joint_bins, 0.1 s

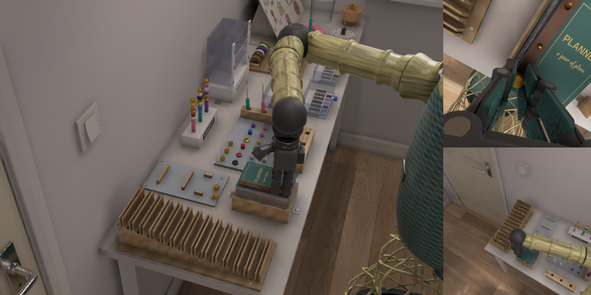R joints 86 29 97 129 -90 -96 90, 497 33 122, 0 1 -100, 17 -99 -1, 13. Torso joints 563. Base. Camera 425 1062 1091, 17 -75 -64, -97 -23 1

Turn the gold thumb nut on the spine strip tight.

128 127 127 128 128 128 166 0 130 128 128 128
